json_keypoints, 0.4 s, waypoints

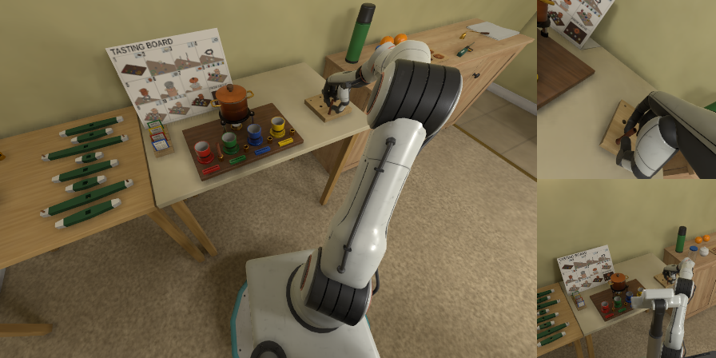R 726 -251 49, 4 1 -100, 96 28 4, 0, tips 25 51 154, 26 80 156, 9 62 94, -14 58 84, -30 57 76. Base. Camera 13 143 614, 57 -10 -82, -17 -99 0
{"arm": {"points": [721.2, -252.9, 168.5, 716.6, -254.2, 48.2, 735.8, -248.6, 49.0], "thumb": [24.5, 51.2, 153.9], "index": [26.3, 79.5, 156.0], "middle": [9.4, 61.9, 94.2], "ring": [-13.7, 57.8, 84.1], "little": [-30.1, 57.3, 76.3]}, "base": [0.0, 0.0, 0.000]}

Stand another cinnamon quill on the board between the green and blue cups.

{"arm": {"points": [721.9, -252.9, 218.5, 716.6, -254.2, 98.2, 735.8, -248.6, 99.0], "thumb": [25.3, 55.9, 152.0], "index": [26.7, 75.7, 154.0], "middle": [9.4, 63.8, 89.6], "ring": [-14.2, 60.2, 79.7], "little": [-30.6, 59.3, 72.3]}, "base": [0.0, 0.3, 0.000]}
